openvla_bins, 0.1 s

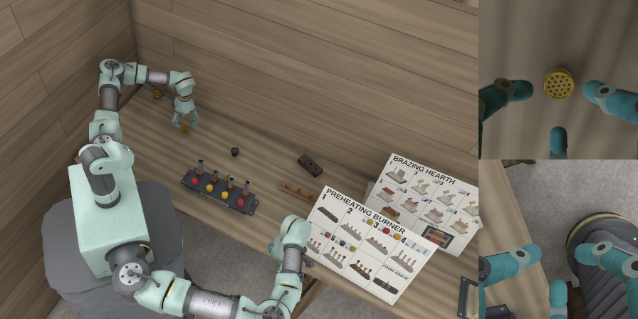R 143 347 1303, -11 58 81, -93 22 -28, 36, tips 0 -26 146, 23 13 146, -23 13 147. L -248 -177 1708, -10 58 81, -26 -80 54, 53, tips 0 34 147, 30 -17 147, -30 -17 147. Base. Camera 2232, 10 -58 -81

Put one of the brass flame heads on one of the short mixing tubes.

128 128 128 128 128 128 65 128 128 128 128 128 128 128 128 128 128 128 128 128 128 128 95 128 128 128 128 128 128 128 128 128 128 128 128
